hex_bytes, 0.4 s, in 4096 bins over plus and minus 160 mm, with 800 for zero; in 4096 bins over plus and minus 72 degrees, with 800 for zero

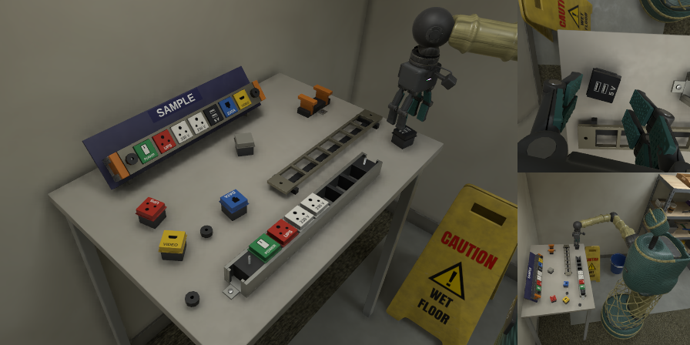R 391 590 915, 0 100 -1, -84 -1 -55, 66. Base. Camera 1523, 1 65 76, 100 -2 0

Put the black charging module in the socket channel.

8147F3859800800800683800800800
